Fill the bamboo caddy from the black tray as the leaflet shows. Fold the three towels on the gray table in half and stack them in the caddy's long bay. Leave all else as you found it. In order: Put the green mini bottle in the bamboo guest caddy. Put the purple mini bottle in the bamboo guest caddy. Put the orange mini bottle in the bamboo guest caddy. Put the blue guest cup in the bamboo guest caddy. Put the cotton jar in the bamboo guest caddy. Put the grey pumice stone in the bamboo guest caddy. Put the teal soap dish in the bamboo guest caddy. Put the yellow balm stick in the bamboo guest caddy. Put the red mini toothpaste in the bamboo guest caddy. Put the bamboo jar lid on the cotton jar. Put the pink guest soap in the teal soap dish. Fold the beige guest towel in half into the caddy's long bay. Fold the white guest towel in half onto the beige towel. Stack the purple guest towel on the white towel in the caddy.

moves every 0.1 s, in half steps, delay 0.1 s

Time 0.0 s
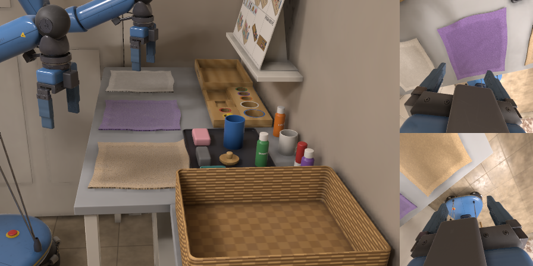C525 R423619517500600500465500406094e348585529 L461618628500600500465500406094e386585634

hold
B501501501
B505503505
B509506511
B514510516
B518513520
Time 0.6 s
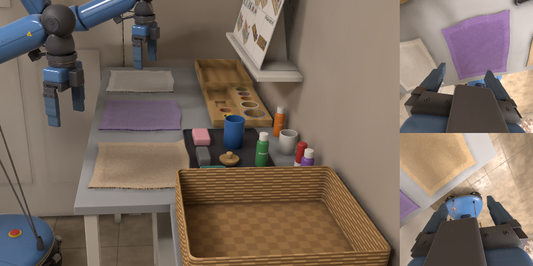C525 R429619521500600500468500405094e354585532 L464618633500600500468500405094e389585637

B522516524
B524518528
B527520532
B529521534
B531522536
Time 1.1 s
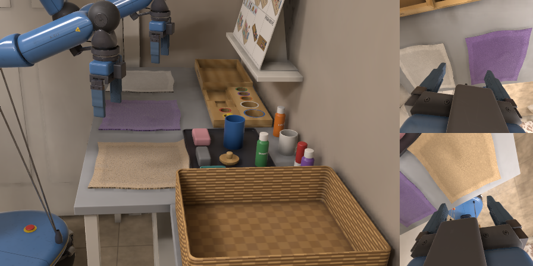C525 R453619541500600500479500402094e377585543 L475618656500600500479500402094e400585652

B532524537
B533525539
B533524539
B532523538
B531523536
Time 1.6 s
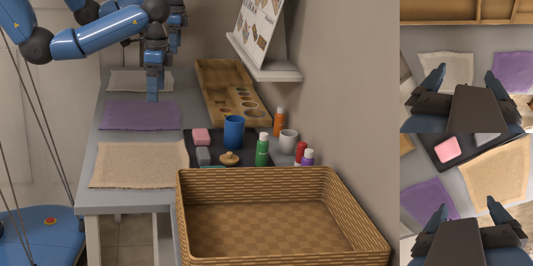C525 R481619571500600500494500400094e406585561 L486618688500600500494500400094e412585672

B529522533
B527519531
B524517528
B521515524
B517512520
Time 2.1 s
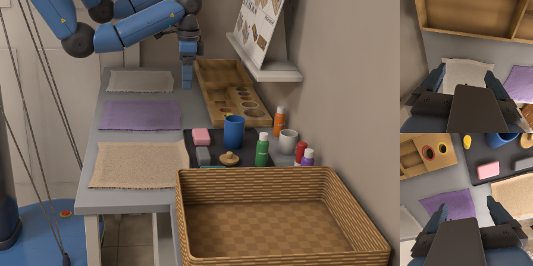C525 R498619595500600500504500400094e423585575 L491618712500600500504500400094e418585686

B513509516
B509506510
B504503505
hold
R497498497
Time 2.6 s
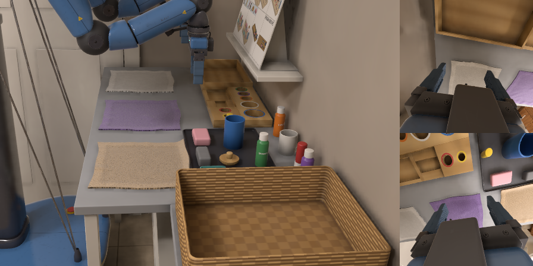C525 R504619605500600500509500400094e431585584 L492618721500600500509500400094e420585694

hold
hold
L501500502
hold
hold
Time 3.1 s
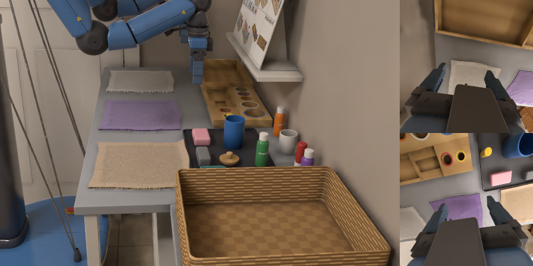C525 R504619604500600500509500400094e431585583 L492618721500600500509500400094e420585694

hold
R499498498500500497497 L499498498499502498500
R501500492501500492500 L505504493496510493500
R503502485501500486500 L508508488494520487500
R505502481500500482496 L510510487493524482500
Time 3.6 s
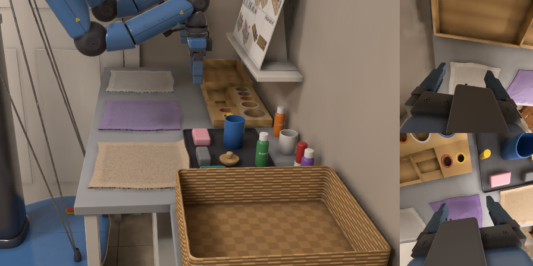C525 R504619603506600501509500400091e428587582 L493619720505600497500497400094e419586694

R503500479502500480493 L510508487492524481500
R503500479502500480500 L509508485492526481500
R503500479502500480496 L509508485492526481500
R505500481502500480500 L511508485492524481500
R505500481500500482497 L511510485492524484500
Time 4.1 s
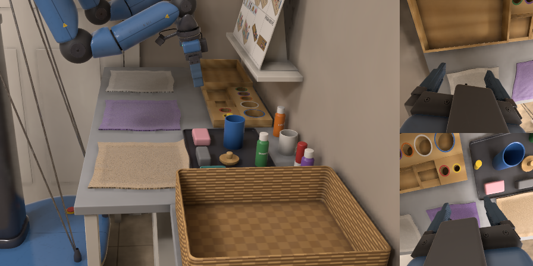C525 R506619597525597502509500400080e419591578 L495622716522597486475492403094e413589693

R505500481502500483500 L509510485492524484500
R505500481503500482497 L509508485492524481500
R503500479502500480500 L509508485492524481500
R502500480502500480496 L509508485493524482500
R505498481500500482500 L509506485493524482500
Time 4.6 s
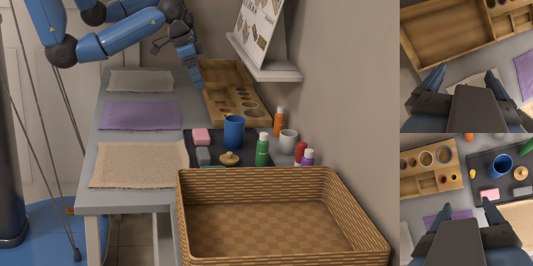C525 R507619592541591504509501400070e409594575 L498624712533591473452491413094e409590693

R505498481500500482497 L509506485492524481500
R505500481502500480500 L507508484490526482500
R503500482502500480496 L507508484492526484500
R502498480502500480500 L507508486493524482500
R503498479502500480497 L506508485492524481500
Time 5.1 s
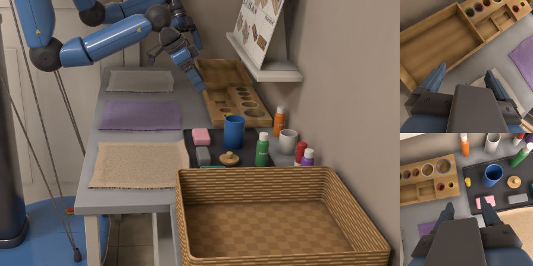C525 R508619587556583505509500400063e401595573 L500626708539583459433494426094e408590694

R503498479502500480500 L504506483490524482500
R503498482502500483500 L506506485492522484500
R501498489500500490500 L504504492497514490500
L502500499
hold
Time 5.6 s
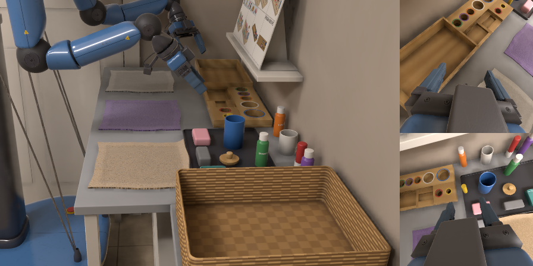C525 R509619582567574506509500400060e393596572 L502628704541574447420500440094e409590696

hold
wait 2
Re503510500 L500498500e501508502
Re506518501 Le501516502
Re506522501 Le503522500
Re508526501 Le504524502
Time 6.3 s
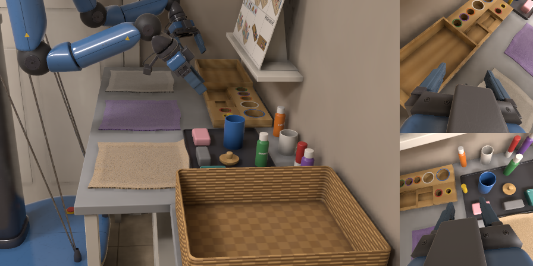C525 R509619582566574506509500400060e394599572 L502628705541574447420500439094e409593696

Re511532501 Le504530502
R500496500e514536501 Le505534503
Re517538502 Le507536505
Re517538502 Le508536504
Re517538502 Le508536504
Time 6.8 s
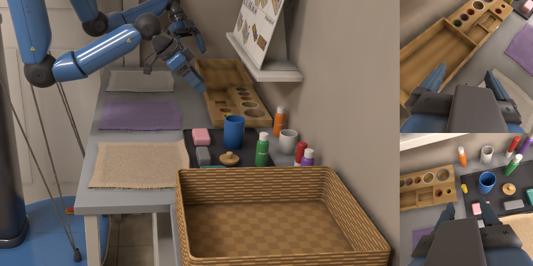C525 R509619582566574506509500400060e397609572 L502628705541574447421500439094e410602697

Re520538502 Le509536505
Re520538502 Le511536507
R500500500e521538501 Le511534507
Re523534502 Le511532507
Re520530502 Le509528505
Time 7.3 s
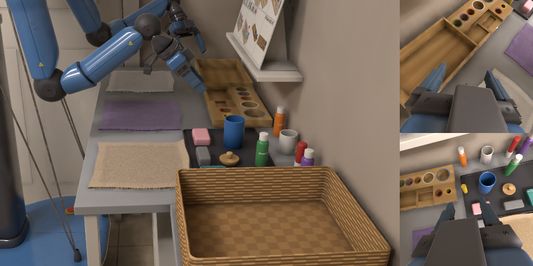C525 R509619582567574506509500400060e403619573 L502628705541575447420500439094e413612698

Re517526502 Le509524505
R500500500e514520501 Le507520505
Re510516500 L502500499e505514503
R500502500 Le504508502
hold
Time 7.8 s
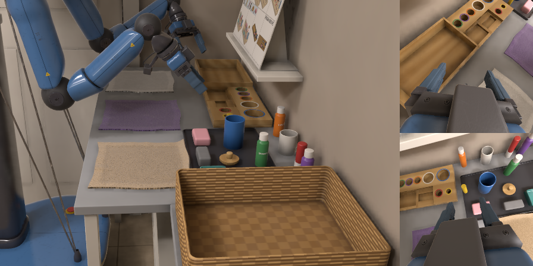C525 R509619582566574506509500400060e407624573 L502627704541574447420500439094e415616699

R500500500
hold
hold
R505504468501500494500
R511508434502500490500
R513508422502500490500 L499500498
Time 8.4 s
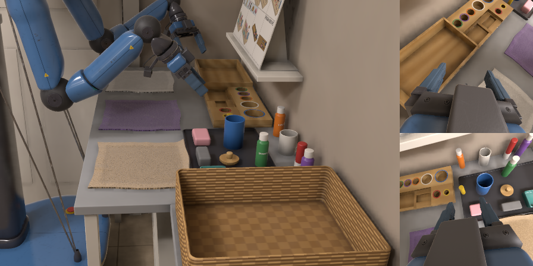C525 R510620576569572507509500400060e405624572 L502628705541574447420500439094e415616699

R513508425500500490500
R511508426500500490500
R511506426501502489500
R513506425501502489500
R513508425500500490500
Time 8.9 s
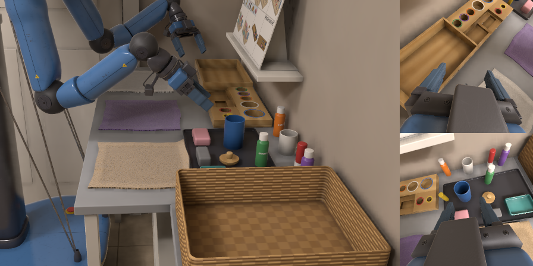C525 R514622555576565507509501400060e403625568 L502628704541574447420500439094e415617699

R513508425500500490500
R514508429501500492500
R520512439501502492500
R529518453501502494500
R532522460499500496500
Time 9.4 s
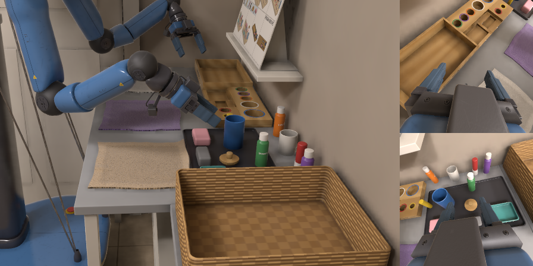C525 R519625537581559508509501400060e406624564 L502628704541574447420500439094e415617699

R529520463499500496500
R518512478
hold
hold
hold
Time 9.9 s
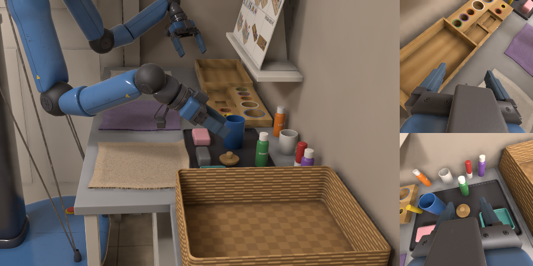C525 R524628532582557507509500400060e409623562 L502628704541574447420500439094e415617699

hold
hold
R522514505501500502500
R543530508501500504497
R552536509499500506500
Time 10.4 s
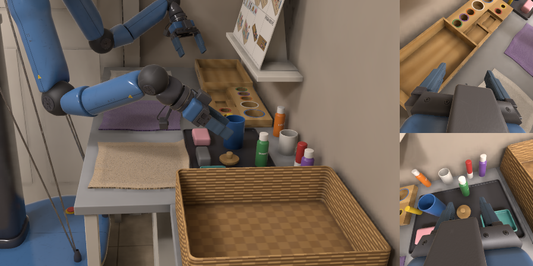C525 R528631533581558508509501400060e412622561 L502628704541574447420500439094e415617699

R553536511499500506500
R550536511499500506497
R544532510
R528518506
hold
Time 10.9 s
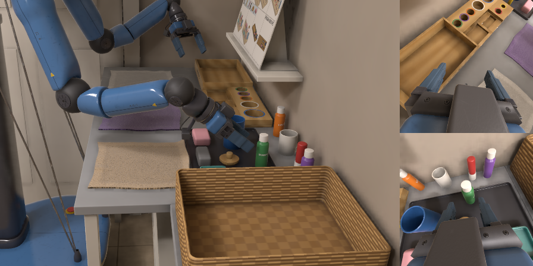C525 R541640535579561508509501400056e421619559 L502628704541574447420500439094e415617699

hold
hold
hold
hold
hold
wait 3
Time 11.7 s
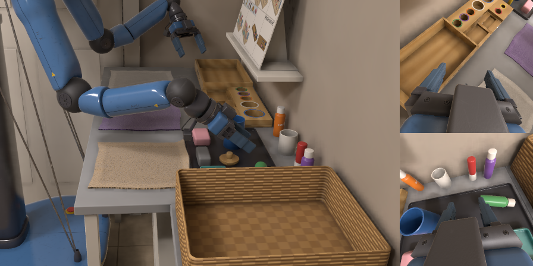C525 R541640535579561508509500400056e421619559 L502628704541574447420500439094e415617699

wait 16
L497500503
L494500505 B502498500
L489500506 B504496500
L488500507 B507495500
L485500510 B508493500
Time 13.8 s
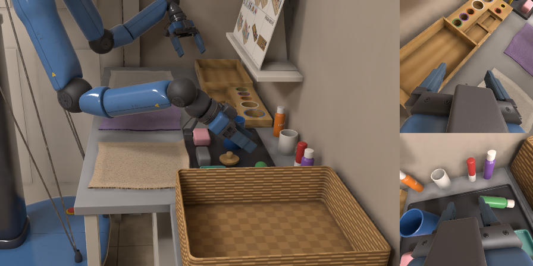C525 R542640534579561508509500400056e423619558 L501628705541574447420500439094e415617698

L481500515 B509492500
L480498517 B510491500
L477498516 B511491500
L476500518 B511491500
L477500516 B510491500
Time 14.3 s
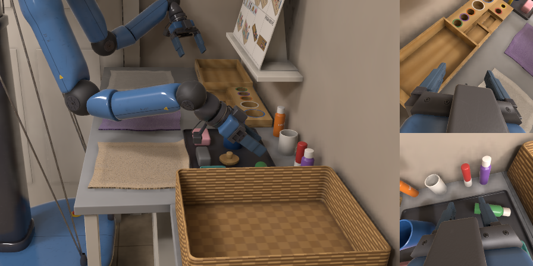C525 R548640530579561508509501400056e429619554 L501628705541574447420500439094e418618695

L480500514 B510492500
L482500512 B509493500
L483498511 B507494500
L488498510 B505495500
hold
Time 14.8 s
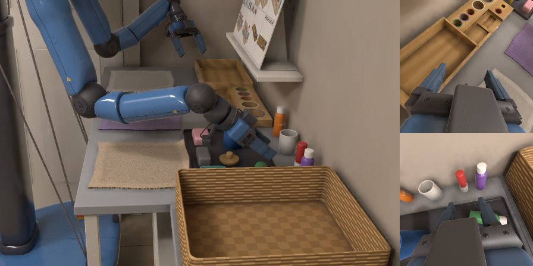C525 R553640526579561508509501400056e434619550 L502628705541574447420500439094e421619692

L496500501
hold
hold
hold
hold
